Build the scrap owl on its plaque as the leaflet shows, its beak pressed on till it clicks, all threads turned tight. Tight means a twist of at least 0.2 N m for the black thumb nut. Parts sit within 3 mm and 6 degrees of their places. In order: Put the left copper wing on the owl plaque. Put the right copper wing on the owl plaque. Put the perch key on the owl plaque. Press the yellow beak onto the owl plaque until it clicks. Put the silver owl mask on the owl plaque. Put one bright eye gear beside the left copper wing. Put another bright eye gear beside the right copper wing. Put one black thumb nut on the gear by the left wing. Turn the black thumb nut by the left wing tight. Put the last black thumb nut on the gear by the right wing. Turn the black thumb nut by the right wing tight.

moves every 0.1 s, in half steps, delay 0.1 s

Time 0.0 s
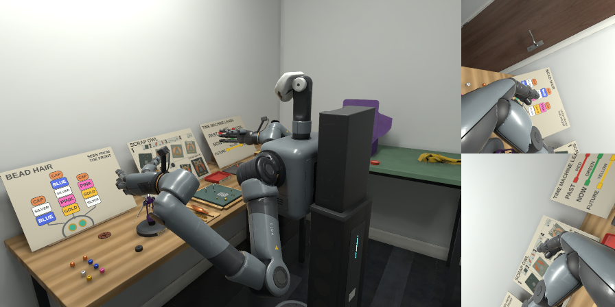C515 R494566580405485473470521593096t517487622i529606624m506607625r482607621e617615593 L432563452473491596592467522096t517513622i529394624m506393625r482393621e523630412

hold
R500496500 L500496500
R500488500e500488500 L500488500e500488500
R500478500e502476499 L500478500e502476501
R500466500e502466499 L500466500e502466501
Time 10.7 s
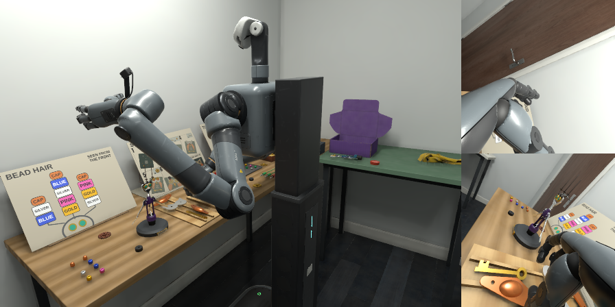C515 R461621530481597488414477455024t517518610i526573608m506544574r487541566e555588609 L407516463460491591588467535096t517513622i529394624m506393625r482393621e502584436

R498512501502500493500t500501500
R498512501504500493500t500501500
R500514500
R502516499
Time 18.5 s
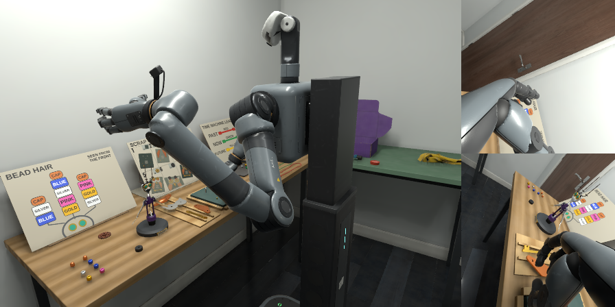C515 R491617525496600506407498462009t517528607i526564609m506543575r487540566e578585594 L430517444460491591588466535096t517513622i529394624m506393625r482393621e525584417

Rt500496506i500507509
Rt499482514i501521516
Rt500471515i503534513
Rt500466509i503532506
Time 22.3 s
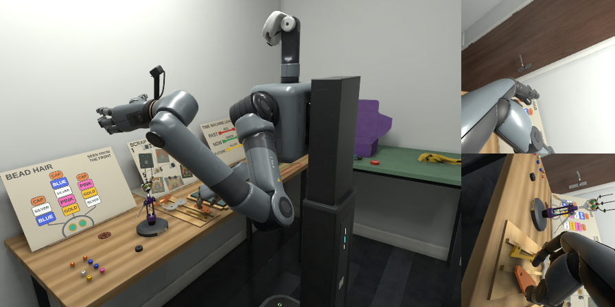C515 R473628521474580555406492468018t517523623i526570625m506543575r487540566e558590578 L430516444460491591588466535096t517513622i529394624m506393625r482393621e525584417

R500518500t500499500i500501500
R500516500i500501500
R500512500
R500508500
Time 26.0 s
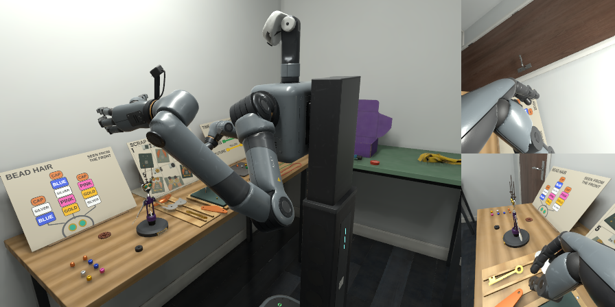C515 R468600546513585449401506485000t517535623i525558624m506543569r487540561e570583596 L430516444461491591588467535096t517513622i529394624m506393625r482393621e525583417

R498500499500500500500
Rr500500501
Rm500500501
Rt500498501i500501500
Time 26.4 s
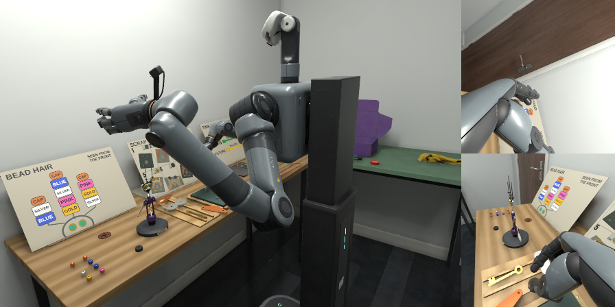C515 R468600546513585449401506485001t517534623i525559625m506544574r487540567e570583596 L430517444460491591588466535096t517513622i529394624m506393625r482393621e525583417

R505504494507496504500t500493501i500507500
R511508486516490510500t500490500i501509500
R520514475527484519500
R528520469537480524500
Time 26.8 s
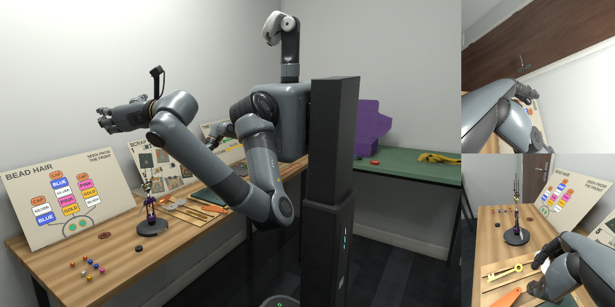C515 R469602544510590457402502481011t517527624i525566625m506544575r487540567e571583596 L430517444460491591588466535096t517513622i529394623m506393625r482393621e525583417

R535524462544476528500
R537528457549474531500
R537532457549472531500
R537532457549472531500
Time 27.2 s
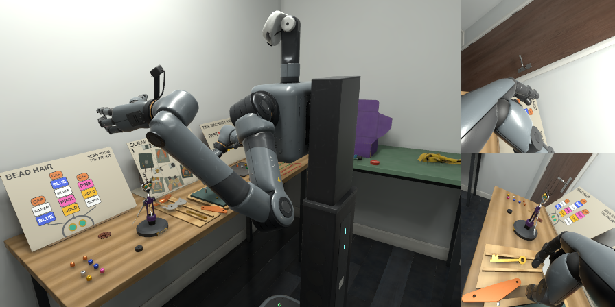C515 R476608537494599491408490462016t517524623i525568625m506544575r487540567e576584596 L430516444460491591588467535096t517513622i529394624m506393625r482393621e525583417

R536534460549472531500
R536536462549472531500
R535540464550472533500
R534544467550472533500
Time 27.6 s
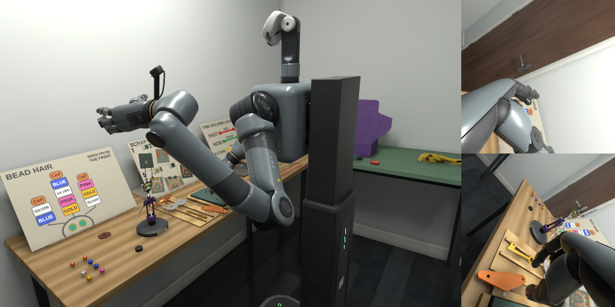C515 R483615529469592524421489439016t517524623i525568625m506544575r487540567e581586593 L430516444460491591588467535096t517513622i529394624m506393625r482393621e525583417

R531546472544476528500
R527546477534480523500
R520544483521486515500
R515542489
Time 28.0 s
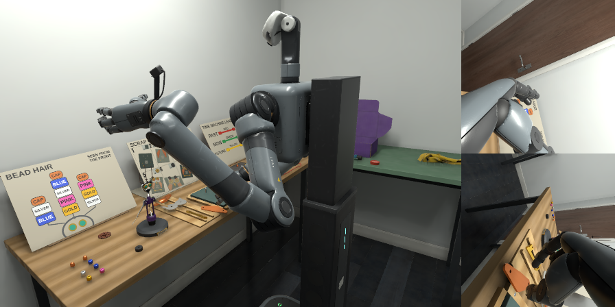C515 R489625524446573542434495425016t517524623i525568625m506544575r487540567e587588590 L430516444460491591588467535096t517513622i529394623m506393625r482393621e525583417

R509528495
hold
hold
hold
hold
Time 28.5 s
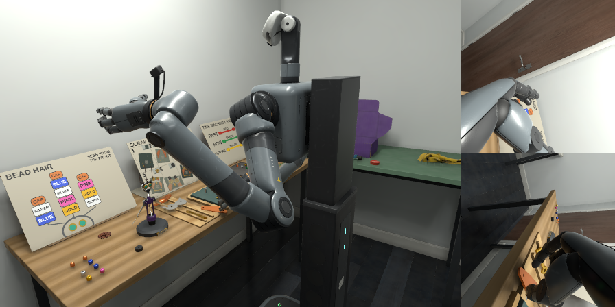C515 R490630523445572542435495424016t517524623i525568625m506544575r487540567e590589588 L430516444460491591588467535096t517513622i529394624m506393625r482393621e525583417

hold
hold
R498500501
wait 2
R501506502
R500512500502502499500
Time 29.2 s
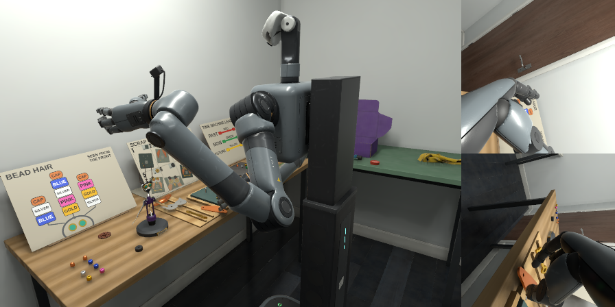C515 R490630523445572542435495424016t517524623i525568625m506544575r487540567e589589588 L430516444460491591588467535096t517513622i529394623m506393625r482393621e525583417

R500516500
R500516500
R501514502
R500510500
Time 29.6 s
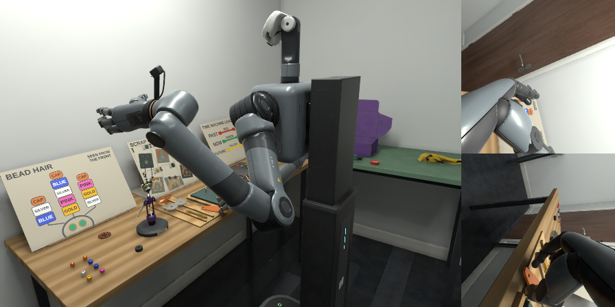C515 R490633523446572544434496425016t517524623i525568625m506544575r487540567e590590587 L430516444460491591588466535096t517513622i529394623m506393625r482393621e525583417

R500510500
R499510502499500498500
hold
Ri500502500
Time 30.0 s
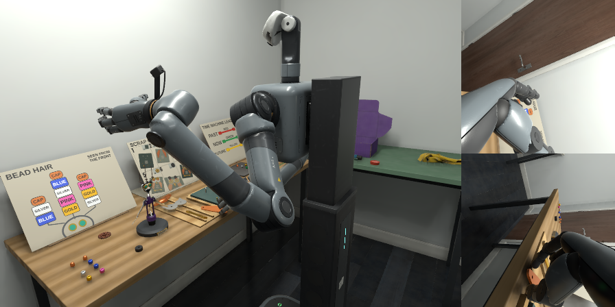C515 R490634523446572543435496424015t517524623i525567625m506544575r487540567e590590587 L430516444460491591588467535096t517513622i529394624m506393625r482393621e525583417

hold
Rt500505500i499496500
Rt500511500i499491500
Rt500511500i499490500
Rt501502500i500498500m500500499
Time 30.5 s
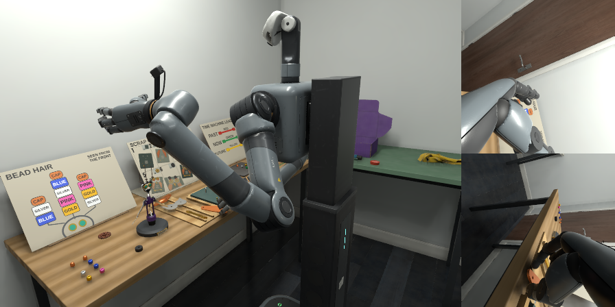C515 R490634523446573542435496424010t517528623i525565625m506544575r487540567e590590587 L430516444460491591588467535096t517513622i529394624m506393625r482393621e525584417

Rt501505498i500495498m500500498r500500498
Rt501510496i499491496m500500497r500500497
Rt501512496i499489496m500500497
Rt501511497m500500497r500500497
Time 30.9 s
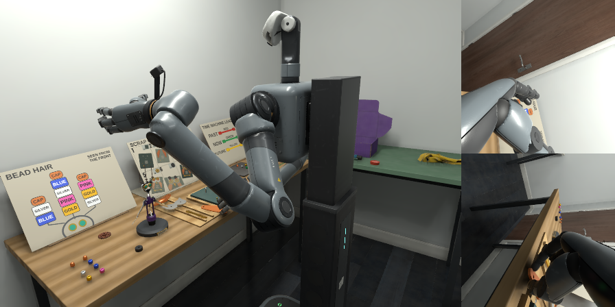C515 R490634523446573543435496424004t517532623i525561624m506544573r487540565e590590587 L430516444460491591588467535096t517513622i529394623m506393625r482393621e525583417

Rt501504499i500497499m500500497r500500497
Rt501498501i500501501m500500497
Rm500500497r500501498
R500500500
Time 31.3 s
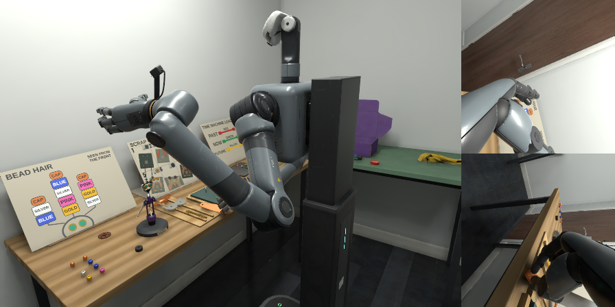C515 R490634523446572543434496425000t517538621i524556623m506544569r487540561e590590587 L430516444460491591588467535096t517513622i529394624m506393625r482393621e525583417

R500498500t501500501i500498500
R501496502t501502500i500497499
R501492502i500497499m500500498r500501498
R500490500t499493502i500506502m500500507r500500506
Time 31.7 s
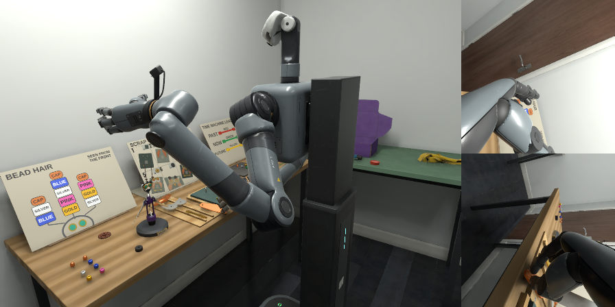C515 R490634523446573543434496425000t517539622i524555623m506544568r487541561e590590587 L430516444460491591588466535096t517513622i529394624m506393625r482393621e525583417

R500488500t499491502i500507502r500499507
R500492500m500500507
Rt500497501
Rt500502500i500499500m500500501
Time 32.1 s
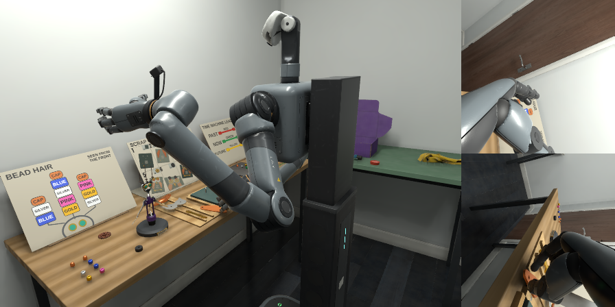C515 R490632523446573543434496425005t516531624i525561625m506544574r487540567e590590587 L430516444460491591588467535096t517513622i529394624m506393625r482393621e525583417

R500488500496500499500
R497474503491502498500t501507498i500494498m500500499r500500498
R482464510488502495500t500503500i500497500m500500501r500500499
R462464518484504494500t501503499i500497499m500500499
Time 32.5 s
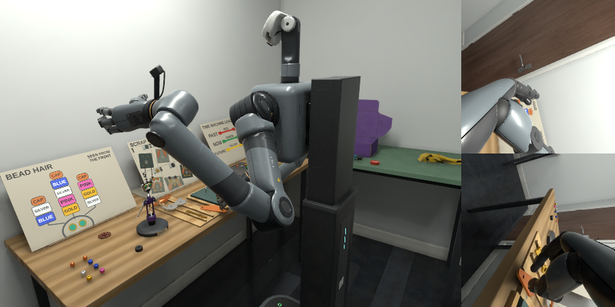C515 R490628524447575540434494425000t517535623i525558624m506544574r487541566e590589588 L430516444460491591588467535096t517513622i529394624m506393625r482393621e525583417

R444472528479504494500t501506498i500495498m500500498r500500498
R431484533477504494500t500498500i500501500m500501500r500500501
R426494537475504493500t500502500i500498500m500500501r500499500
R426502537475504493500t500505499i500495499m500500498r500500498e454482522
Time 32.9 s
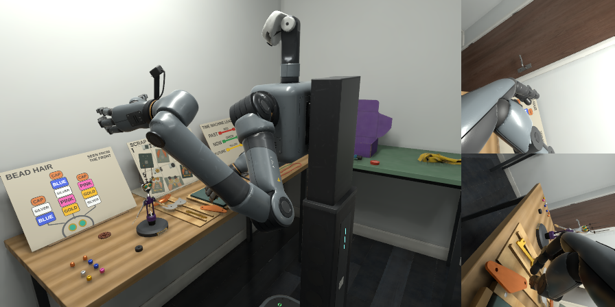C515 R477624530452583529431485429000t517538622i524556623m506544574r487540566e583587592 L430516444460491591588466535096t517513622i529394623m506393625r482393621e525583417

R435512534480504496500t501510497i499490496e461486516
R448522528484504496500t499496501i500504501m500499500r500500499e472492504
R467528516491502498500m500500503r500500503e484500496
R487530506t500494502m500500503
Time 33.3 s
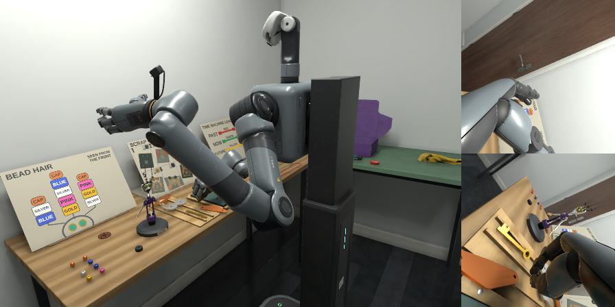C515 R464627536456588518429479433000t517539622i524554623m506543573r487540564e574584595 L430516444460491591588466535096t517513622i529394623m506393625r482393621e525583417

R501522502i500502501
R502510499
hold
R500500500
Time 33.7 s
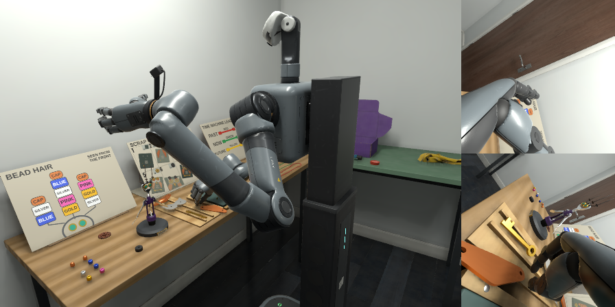C515 R463631536456588518429478433000t517535624i524558625m506544575r487540567e574585594 L430516444460491591588467535096t517513622i529394624m506393625r482393621e525584417

hold
R498500501
R495502504
R493506504
R495508504
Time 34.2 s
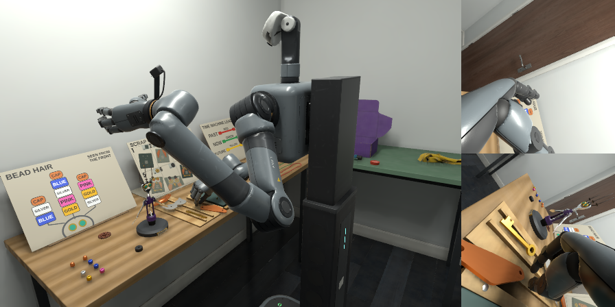C515 R462631537456588518429478433000t517535624i524558625m506544575r487540567e573585594 L430516444460491591588467535096t517513622i529394623m506393625r482393621e525584417

R498510501
R502508499
R502506499
R501506502
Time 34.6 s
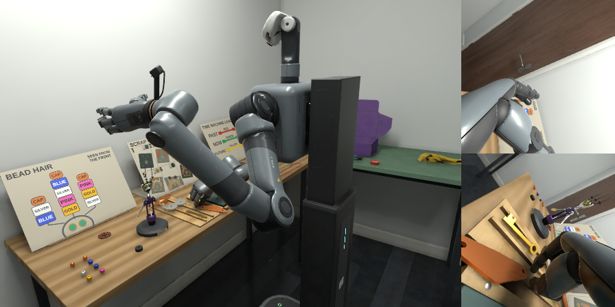C515 R462633537456588518429478433000t517535624i524558625m506544575r487540567e573585593 L430516444460491591588466535096t517513622i529394624m506393625r482393621e525584417

R500506500
R500504500
R500500500
hold
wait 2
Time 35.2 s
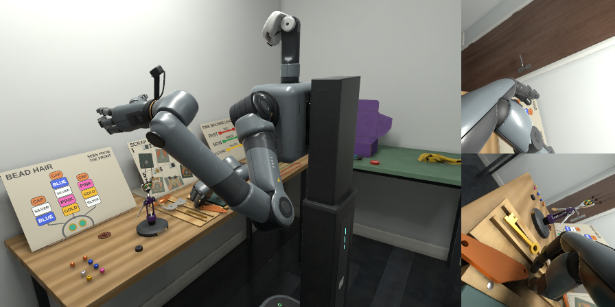C515 R462634537456588518429478433000t517535624i524557625m506544575r487540567e573586593 L430516444460491591588467535096t517513622i529394623m506393625r482393621e525584417

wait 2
R502500501
R504500499i500501501
R506502498
R507502496
R509502495
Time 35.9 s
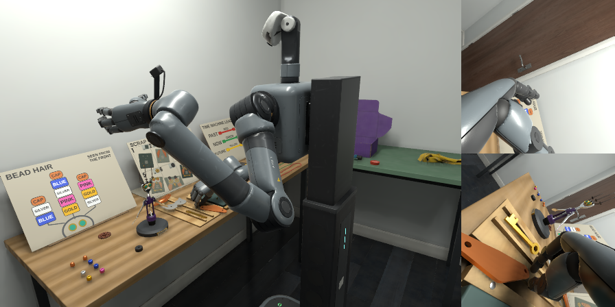C515 R463634537456588518429478433000t517535624i525558625m506544575r487540567e574586593 L430516444460491591588467535096t517513622i529394624m506393625r482393621e525584417

R508502493499500498500i500499500
R510502493
R511502495i500499499
R511502495
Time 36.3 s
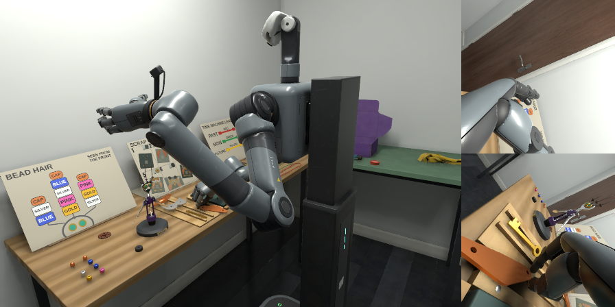C515 R464634535456588518429478433000t517535624i524558626m506544575r487540567e575586593 L430516444460491591588467535096t517513622i529394623m506393625r482393621e525584417

R511502495
R511502495
R511502495i500499500
R510502493
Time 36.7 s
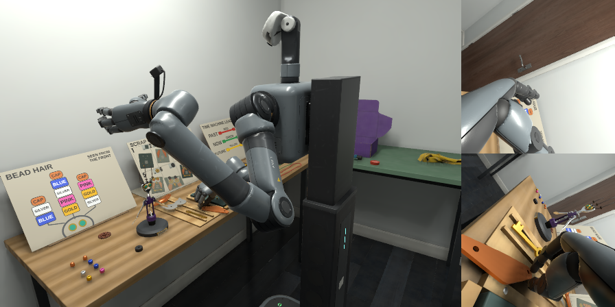C515 R467634534456588518429478433000t517534624i524558625m506544575r487540567e577587592 L430516444460491591588467535096t517513622i529394624m506393625r482393621e525584417

R510502493
R510502493
R511502495
R509502495t500501500
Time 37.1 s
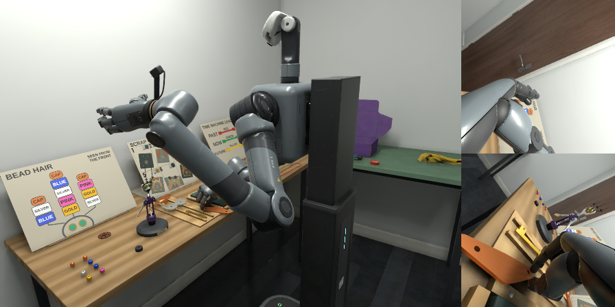C515 R469634533456588518429478433000t517534624i524558625m506544575r487540567e579587591 L430516444460491591588467535096t517513622i529394624m506393625r482393621e525584417

R507502496
R507502496
R506502498
R504502499
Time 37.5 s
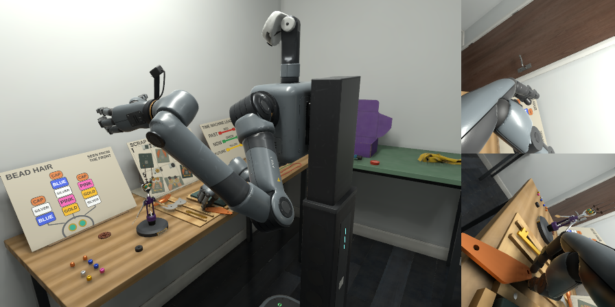C515 R470634532456588518429478433000t517535624i524558625m506544575r487540567e580588591 L430516444460491591588467535096t517513622i529394624m506393625r482393621e525584417

hold
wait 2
R502502499
R505500496
R507500496i500499499
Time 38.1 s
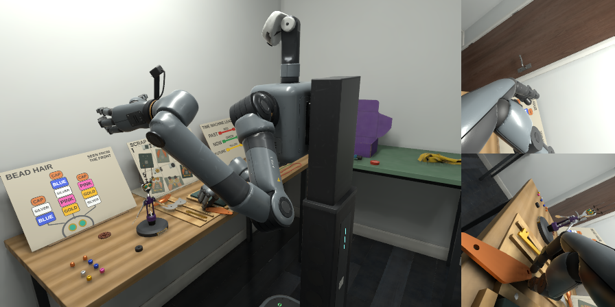C515 R471634532456588518429478433000t517535624i524558625m506544575r487540567e581588591 L430516444460491591588467535096t517513622i529394624m506393625r482393621e525584417

R507500496
R505500496
R504500499
R504500499i500501501
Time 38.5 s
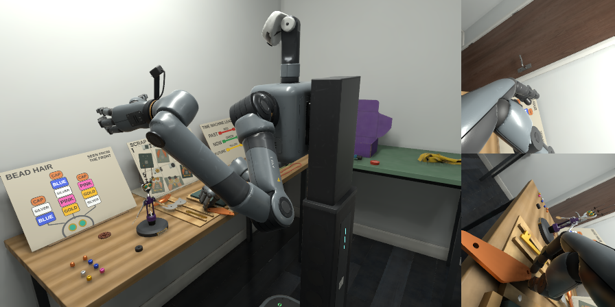C515 R472634531457588518429478433000t517535624i524557624m506544575r487540567e582588590 L430516444460491591588467535096t517513622i529394624m506393625r482393621e525584417

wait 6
R500502500
hold
hold
R496498501
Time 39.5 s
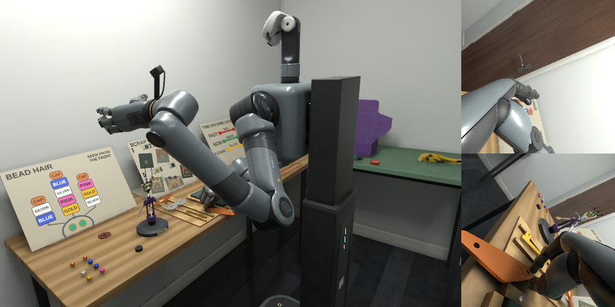C515 R473634530456588518429478433000t517535624i524558625m506544575r487540567e582588590 L430516444460491591588467535096t517513622i529394623m506393625r482393621e525584417

R494492502
R494478502503498503500
R498466501508496506500t500498500i500502500
R504454499521488513500t500492500i501508500
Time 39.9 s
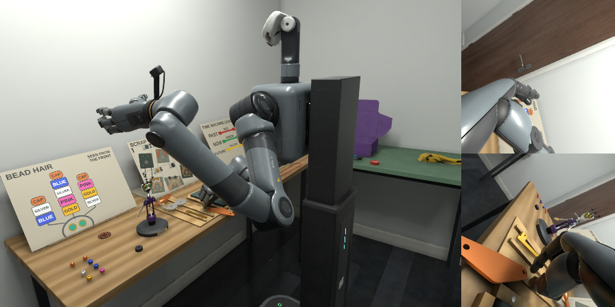C515 R472630531455587519430478432000t517535624i524558625m506544575r487540567e581588591 L430517444460491591588466535096t517513622i529394623m506393625r482393621e525584417

R513446494535478521500t500490500i501510500
R528446487544474527500
R545456482548472527500
R560478478549470529500i500501500e528486517
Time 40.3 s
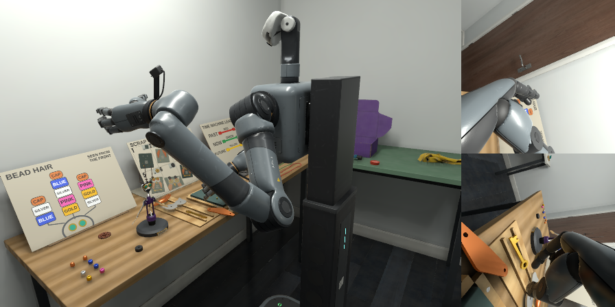C515 R476619529438571532445489417013t517526624i525567625m506544575r487540567e581585595 L430517444460491591588466535096t517513622i529394623m506393625r482393621e525584417

R568500475549470529500
R566514476552472520500
R558520476553474511500
R548520479557478502500
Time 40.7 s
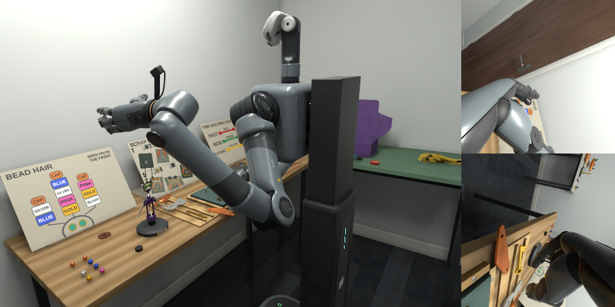C515 R489618524419544539464515408014t517525624i525568625m506544575r487540567e588582598 L430516444461491591588467535096t517513622i529394624m506393625r482393621e525584417

R542520481560482492500
R540520480561484488500
R539522478561484488500
R537524476561484488500
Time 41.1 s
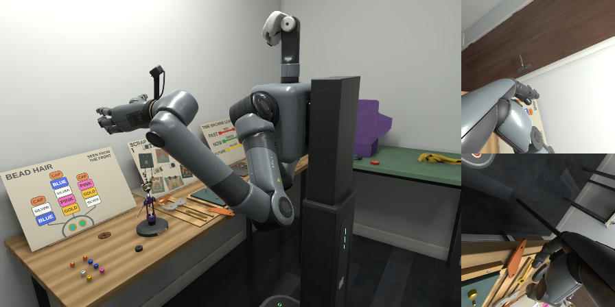C515 R499622520415529544478557421014t517525624i525568625m506544575r487540567e582584596 L430516444460491591588466535096t517513622i529394624m506393625r482393621e525584417

R534526475561484488500e461526455
R530530476562484490500e462526451
R525532478560486490500e469526447
R516536485550488491500e477522453
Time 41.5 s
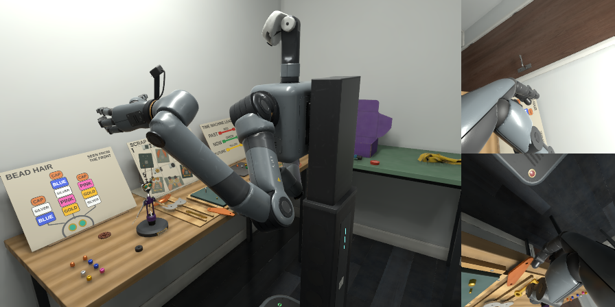C515 R506628515411514543492589454014t517525624i525568625m506544575r487540567e574590587 L430517444460491591588466535096t517513622i529394624m506393625r482393621e525583417

R507538489538492493500e483514465
R499536498521496494500
R492530502
R493520504
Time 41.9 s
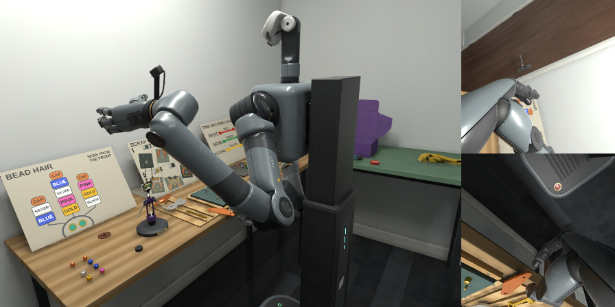C515 R507636513409509541499597477014t517525624i525568625m506544575r487540567e570593579 L430516444460491591588466535096t517513622i529394624m506393625r482393621e525583417

hold
R500500500
hold
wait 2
R495504504502498508500t500503499i500497499
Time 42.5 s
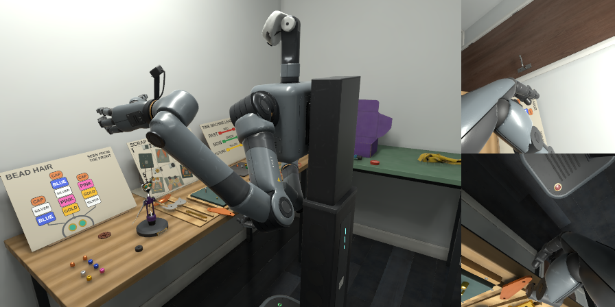C515 R506637513409509541499597476014t517525624i525568625m506544575r487540567e570593579 L430516444460491591588467535096t517513622i529394623m506393625r482393621e525583417

R490508507507498515500t501511498i499490498m500500498r500500498
R484506509t500504499i500497499m500500499r500500499
R482500510t501511497i499490497m500500498r500500498
R480498510t499496501i500504501m500500501r500500501
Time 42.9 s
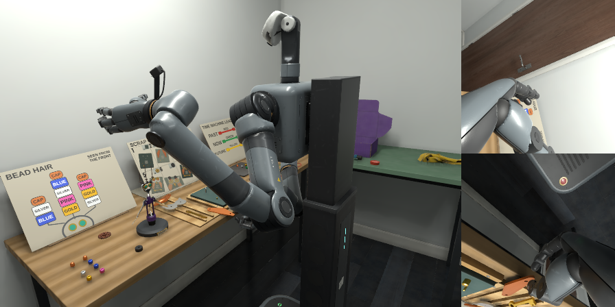C515 R504638515409502540493597479004t517532622i525561624m506544574r487540566e569593579 L430516444460491591588467535096t517513622i529394624m506393625r482393621e525583417

R481500508
R485500507
R489498505
R491500505
